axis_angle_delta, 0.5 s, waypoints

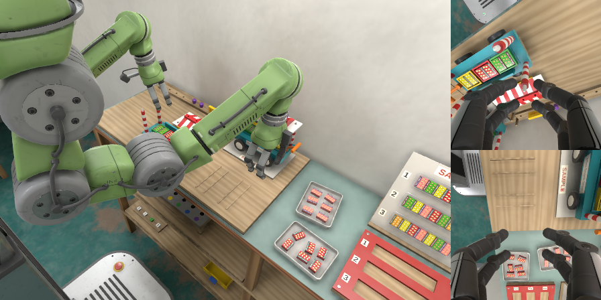R 465 -321 170, 0 0 -100, 100 2 0, 51, tips 18 -33 147, 18 34 147, -18 33 147, -18 -33 147. L 472 101 163, 17 -11 -98, 48 88 -2, 23, tips 18 18 147, 18 -21 147, -18 -17 147, -18 17 146. Base. Camera -24 -585 732, 56 46 -69, 66 -75 4

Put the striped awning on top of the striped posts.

right position: 0.0 0.0 1.1; rotation: 0.61 -0.62 0.49 0.3; gripper: 5.0; thumb: 0.0 0.0 0.0; index: 0.0 0.0 0.0; middle: 0.0 0.0 0.0; ring: 0.0 0.0 0.0
left position: 0.0 0.0 1.0; gripper: 2.0; thumb: 0.0 0.0 0.0; index: 0.0 0.3 -0.1; middle: 0.0 -0.1 0.0; ring: 0.0 0.0 0.0
